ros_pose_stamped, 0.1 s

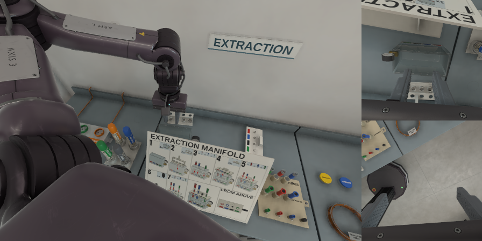R 351 -486 477, 0 0 -100, 0 -100 0, 110. L 400 296 248, 0 0 -100, -44 90 0, 32. Base. Head 36 52. Camera 115 44 727, 50 36 -79, 59 -81 0
right_pose: {position: {x: 0.3513, y: -0.4863, z: 0.4773}, orientation: {x: -1.000, y: 0.000, z: 0.001, w: 0.001}}
right_gripper: {position: 0.1100}
left_pose: {position: {x: 0.4003, y: 0.2956, z: 0.2485}, orientation: {x: 0.227, y: -0.974, z: 0.000, w: 0.001}}
left_gripper: {position: 0.0325}
base: {forward: 0.0000, left: 0.0000, turn_left: 0.000}
head: {pan: 0.628, tilt: 0.907}

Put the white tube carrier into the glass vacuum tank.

right_pose: {position: {x: 0.3512, y: -0.4863, z: 0.4773}, orientation: {x: -1.000, y: 0.000, z: 0.000, w: 0.001}}
left_pose: {position: {x: 0.4202, y: 0.3051, z: 0.2383}, orientation: {x: 0.229, y: -0.973, z: -0.001, w: 0.002}}
left_gripper: {position: 0.0329}
head: {pan: 0.626, tilt: 0.906}
